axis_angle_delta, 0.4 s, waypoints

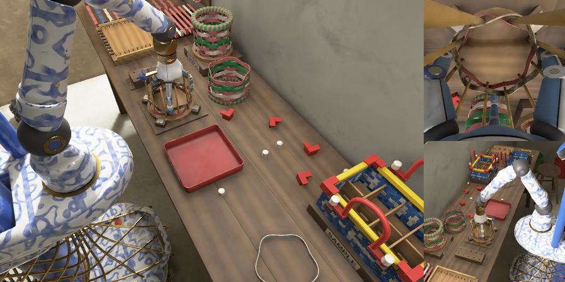R 443 162 64, 1 2 -100, 50 86 2, 136, tips 0 -79 147, 73 43 145, -56 32 147. Base. Camera 195 -593 757, 29 56 -77, 88 -48 -1

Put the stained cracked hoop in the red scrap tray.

position: 0.1 0.0 0.7; rotation: -0.45 -0.89 0.00 0.7; gripper: 12.1; thumb: 0.0 3.6 0.4; index: -5.0 -3.0 0.5; middle: 4.8 -2.3 -0.9
base: 0.0 0.0 0.0
